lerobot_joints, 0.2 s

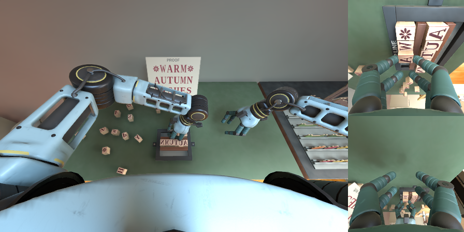R joints 94 88 -114 127 -81 62 29, 343 -256 91, -2 39 -92, -100 -7 0, 38, tips 19 -27 131, 19 27 131, -19 28 131, -19 -28 131. L joints 83 1 -107 96 85 -97 98, 331 4 60, -1 39 -92, -100 -1 1, 25, tips 19 20 131, 19 -22 131, -19 -14 129, -19 14 129. Torso joints 702. Base. Head 0 60. Camera 119 -2 585, 50 0 -87, 0 -100 0
{"right_j1.pos": 94.5, "right_j2.pos": 87.9, "right_j3.pos": -113.8, "right_j4.pos": 127.1, "right_j5.pos": -81.4, "right_j6.pos": 61.8, "right_j7.pos": 29.2, "right_grip.pos": 34, "right_thumb_x.pos": 18.6, "right_thumb_y.pos": -27.3, "right_thumb_z.pos": 131.5, "right_index_x.pos": 18.6, "right_index_y.pos": 27.3, "right_index_z.pos": 130.8, "right_middle_x.pos": -18.6, "right_middle_y.pos": 27.7, "right_middle_z.pos": 130.9, "right_ring_x.pos": -18.6, "right_ring_y.pos": -27.7, "right_ring_z.pos": 130.9, "left_j1.pos": 83.2, "left_j2.pos": 0.8, "left_j3.pos": -106.6, "left_j4.pos": 96.1, "left_j5.pos": 84.6, "left_j6.pos": -96.9, "left_j7.pos": 97.7, "left_grip.pos": 23, "left_thumb_x.pos": 18.7, "left_thumb_y.pos": 20.0, "left_thumb_z.pos": 131.3, "left_index_x.pos": 18.6, "left_index_y.pos": -21.6, "left_index_z.pos": 130.9, "left_middle_x.pos": -18.6, "left_middle_y.pos": -13.6, "left_middle_z.pos": 129.1, "left_ring_x.pos": -18.6, "left_ring_y.pos": 13.9, "left_ring_z.pos": 129.0, "t1.pos": 702.4, "forward.pos": 0.0, "left.pos": 0.0, "turn_left.pos": 0.0, "pan.pos": -0.1, "tilt.pos": 60.2}

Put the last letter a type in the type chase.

{"right_j1.pos": 94.5, "right_j2.pos": 87.9, "right_j3.pos": -113.8, "right_j4.pos": 127.1, "right_j5.pos": -81.4, "right_j6.pos": 61.8, "right_j7.pos": 29.2, "right_grip.pos": 35, "right_thumb_x.pos": 18.6, "right_thumb_y.pos": -27.3, "right_thumb_z.pos": 131.5, "right_index_x.pos": 18.6, "right_index_y.pos": 27.5, "right_index_z.pos": 130.7, "right_middle_x.pos": -18.6, "right_middle_y.pos": 27.1, "right_middle_z.pos": 131.2, "right_ring_x.pos": -18.6, "right_ring_y.pos": -27.0, "right_ring_z.pos": 131.2, "left_j1.pos": 82.3, "left_j2.pos": 0.1, "left_j3.pos": -107.3, "left_j4.pos": 94.9, "left_j5.pos": 83.9, "left_j6.pos": -96.2, "left_j7.pos": 97.5, "left_grip.pos": 10, "left_thumb_x.pos": 18.7, "left_thumb_y.pos": 14.4, "left_thumb_z.pos": 129.9, "left_index_x.pos": 18.6, "left_index_y.pos": -12.5, "left_index_z.pos": 128.3, "left_middle_x.pos": -18.6, "left_middle_y.pos": -13.7, "left_middle_z.pos": 129.0, "left_ring_x.pos": -18.6, "left_ring_y.pos": 13.7, "left_ring_z.pos": 128.9, "t1.pos": 702.4, "forward.pos": 0.0, "left.pos": -0.1, "turn_left.pos": 0.0, "pan.pos": 0.1, "tilt.pos": 60.1}
